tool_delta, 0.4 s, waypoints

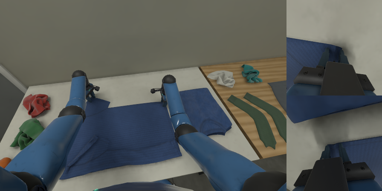R 148 751 519, -1 100 0, 17 0 -99, 30. L -383 751 559, 0 100 0, 38 0 93, 33. Base. Head 0 52. Camera 1585, 0 79 62, 100 0 0

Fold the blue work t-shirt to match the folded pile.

R500505502500501501483 L500494503500500499485 B500500500 E498501
